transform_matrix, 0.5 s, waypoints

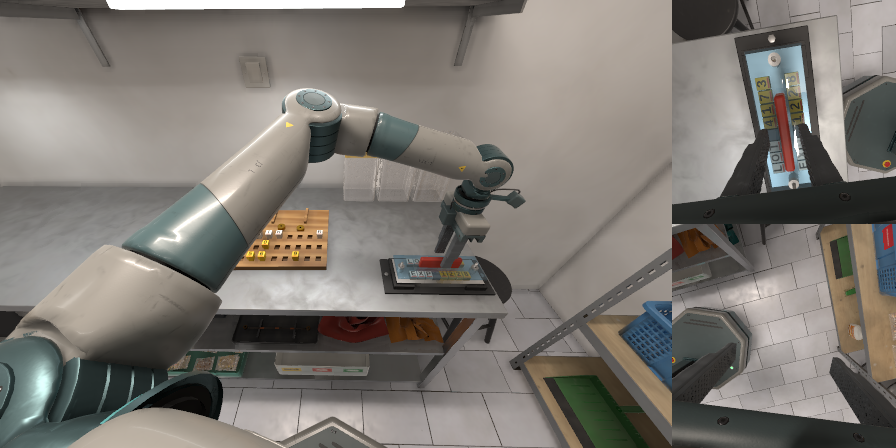R 338 -500 237, 0 0 -100, 0 -100 0, 128. L 610 -68 91, 0 0 -100, -92 -38 0, 40. Base. Head 24 41. Camera 132 31 551, 69 31 -66, 41 -91 0
right matrix: 1.000 0.000 -0.002 0.338 0.000 -1.000 0.002 -0.500 -0.002 -0.002 -1.000 0.237; gripper: 0.128
left matrix: 0.384 -0.923 0.003 0.610 -0.923 -0.384 0.003 -0.068 -0.002 -0.004 -1.000 0.091; gripper: 0.040
base: 0.000 0.000 0.000
head: 0.420 0.713

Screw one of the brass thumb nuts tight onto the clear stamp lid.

right matrix: 1.000 0.000 -0.001 0.338 0.000 -1.000 0.001 -0.499 -0.001 -0.001 -1.000 0.238
left matrix: 0.705 -0.709 0.001 0.605 -0.709 -0.705 0.002 0.125 -0.001 -0.003 -1.000 0.109
head: 0.417 0.713
